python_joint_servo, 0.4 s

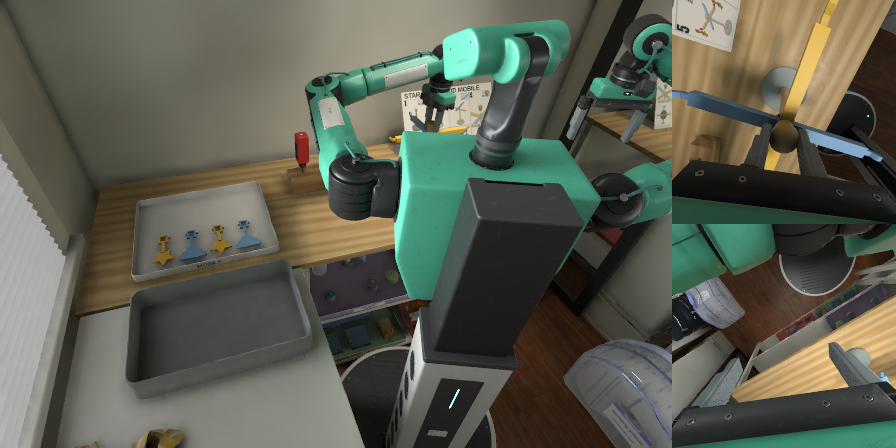R joints 132 70 -75 136 -38 114 -101, 260 -299 468, 0 0 -100, 0 100 0, 110. L joints 93 18 -79 88 92 -102 -167, 597 16 299, 0 0 -100, -84 -54 0, 32. Torso joints 629. Base. Camera -594 240 890, 75 5 -66, 9 -100 2
right.servo_j([2.303, 1.229, -1.310, 2.367, -0.658, 1.986, -1.764])
right.gripper.move(0.110)
left.servo_j([1.620, 0.309, -1.379, 1.540, 1.609, -1.780, -2.906])
left.gripper.move(0.032)
torso.move(0.629)
base.move(0.000, 0.000, 0.000)

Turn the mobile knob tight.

left.servo_j([1.617, 0.310, -1.380, 1.541, 1.608, -1.779, -2.888])
left.gripper.move(0.044)
